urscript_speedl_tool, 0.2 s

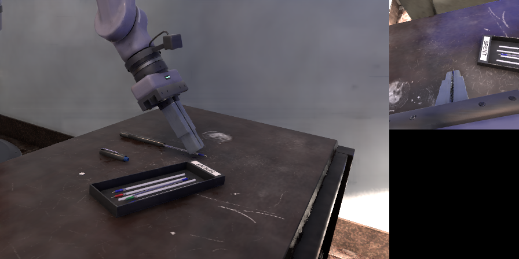R 25 238 658, 60 76 -26, -39 0 -92, 3. Camera 259, 3 30 95, 99 -11 0

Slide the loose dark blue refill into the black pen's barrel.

speedl(in_tool([-0.039, -0.003, -0.033, 0.00, 0.00, 0.00]), a=5)
rq_move(245)
